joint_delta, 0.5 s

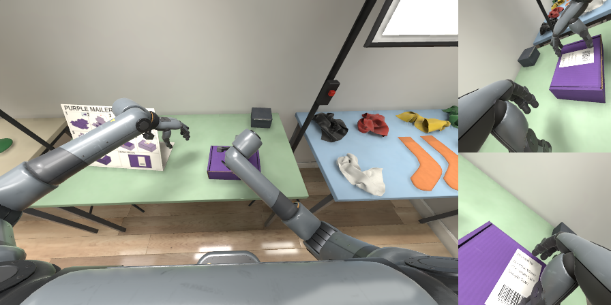R joints 16 13 -39 107 -8 -85 48, 547 -58 115, 2 0 -100, 100 -7 2, 87, tips 16 -3 124, 28 97 125, 6 102 125, -17 97 121. L joints 32 66 -37 112 75 -56 -5, 574 206 174, -1 0 -100, -67 74 1, 60, tips 17 -9 124, 27 -85 125, 6 -85 124, -16 -86 121. Torso joints 653. Base. Head -1 52. Camera 126 -2 661, 61 -1 -79, -2 -100 0

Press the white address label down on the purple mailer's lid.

R488548606622576420409498t500500500i500500500m500496500r500500500 L499501500500500501499501t500500500i500500500m500500500r500500500 B500500500 E499500
